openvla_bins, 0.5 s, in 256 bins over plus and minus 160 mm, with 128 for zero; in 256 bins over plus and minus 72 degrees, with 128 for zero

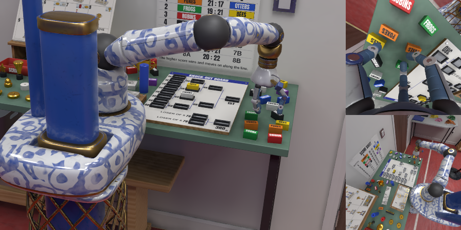R 292 -23 1698, -5 90 43, -98 -14 16, 44, tips 0 -60 147, 13 8 147, -13 8 146. Base. Camera 764, 4 -90 -43

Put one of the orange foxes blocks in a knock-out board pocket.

143 149 117 128 128 128 80 128 128 128 128 128 128 128 128 128 128 128 128
